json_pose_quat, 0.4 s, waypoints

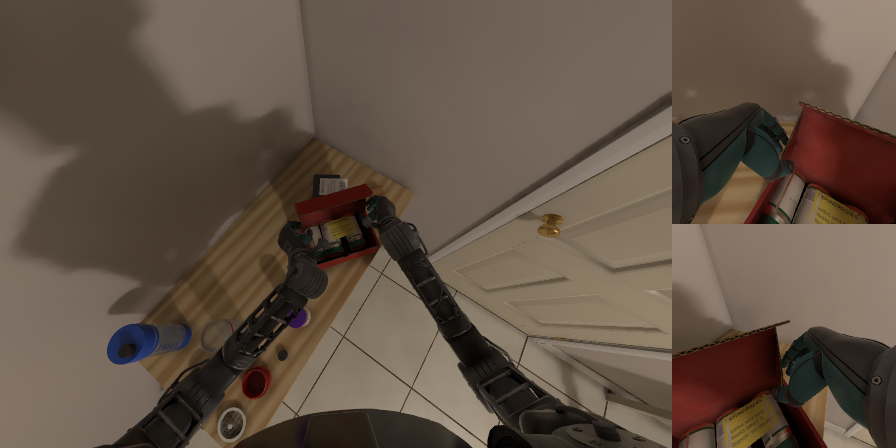R 518 -120 1027, 30 45 -84, 85 -53 1, 29, tips 15 27 124, 20 74 124, 4 67 125, -13 68 121. L 470 77 1030, 57 -32 -76, -51 -86 -2, 23, tips 14 -29 124, 22 -70 125, 5 -65 125, -13 -62 121. Base. Camera 217 -4 1682, 38 -3 -93, -7 -100 0
{"right": {"position": [0.518, -0.120, 1.027], "rotation": [0.132, -0.839, -0.465, -0.249], "gripper": 0.029, "thumb": [0.015, 0.027, 0.124], "index": [0.020, 0.074, 0.124], "middle": [0.004, 0.067, 0.125], "ring": [-0.013, 0.068, 0.121]}, "left": {"position": [0.470, 0.077, 1.030], "rotation": [0.083, 0.904, -0.250, 0.337], "gripper": 0.023, "thumb": [0.014, -0.029, 0.124], "index": [0.022, -0.070, 0.125], "middle": [0.005, -0.065, 0.125], "ring": [-0.013, -0.062, 0.121]}, "base": [0.000, 0.000, 0.000]}

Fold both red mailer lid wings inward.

{"right": {"position": [0.514, -0.101, 1.027], "rotation": [0.147, -0.800, -0.528, -0.242], "gripper": 0.036, "thumb": [0.015, 0.022, 0.124], "index": [0.021, 0.073, 0.124], "middle": [0.004, 0.071, 0.125], "ring": [-0.012, 0.071, 0.122]}, "left": {"position": [0.475, 0.058, 1.030], "rotation": [0.107, 0.882, -0.321, 0.329], "gripper": 0.037, "thumb": [0.015, -0.022, 0.124], "index": [0.020, -0.076, 0.123], "middle": [0.004, -0.072, 0.125], "ring": [-0.012, -0.073, 0.122]}}
